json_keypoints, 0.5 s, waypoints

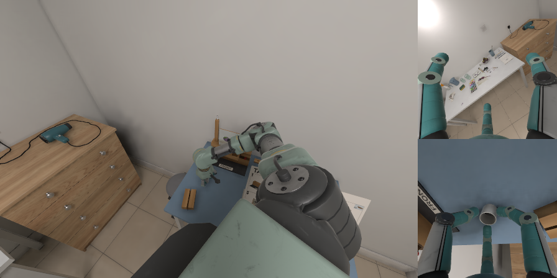R 420 -420 32, 10 -19 -98, 54 83 -11, 38, tips 0 -26 147, 24 14 147, -24 13 147. L 215 593 669, 95 9 -30, 8 -100 -4, 142, tips 0 82 147, 71 -41 147, -71 -41 147. Base. Head -48 43. Camera 79 -62 794, 49 -55 -68, -74 -67 0
{"right": {"points": [408.2, -397.1, 149.5, 404.0, -443.6, 35.3, 435.4, -395.5, 29.2], "thumb": [0.0, -26.2, 146.9], "index": [23.6, 13.8, 146.6], "middle": [-23.6, 13.4, 146.9]}, "left": {"points": [100.8, 582.8, 705.5, 221.1, 512.3, 666.3, 208.4, 673.8, 672.2], "thumb": [0.0, 82.0, 146.6], "index": [71.1, -41.0, 146.5], "middle": [-71.1, -41.0, 146.5]}, "base": [0.0, 0.0, 0.000], "head": [-0.839, 0.746]}

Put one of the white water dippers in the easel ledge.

{"right": {"points": [408.6, -396.9, 149.6, 410.8, -433.6, 34.1, 429.5, -405.1, 30.5], "thumb": [0.0, -19.0, 146.8], "index": [17.3, 10.4, 146.7], "middle": [-15.3, 9.0, 146.2]}, "left": {"points": [101.0, 582.6, 705.5, 221.3, 512.1, 666.3, 208.6, 673.6, 672.2]}, "base": [0.1, 0.0, 0.000], "head": [-0.837, 0.745]}
